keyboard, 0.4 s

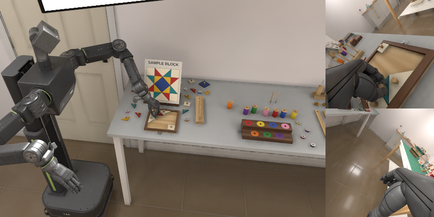R -389 980 678, 0 100 0, 93 0 -36, 81, tips 13 -10 103, 18 89 104, 3 90 105, -11 90 102, -24 88 86. L -65 1170 1321, 1 100 0, -93 1 37, 5, tips 13 -30 104, 20 -46 105, 5 -48 106, -9 -35 49, -18 -34 45. Base. Camera 1200, -1 65 76, 100 1 0

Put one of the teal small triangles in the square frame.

L> x1 thumb 0 7 2 index 1 -3 1 middle 0 -5 1
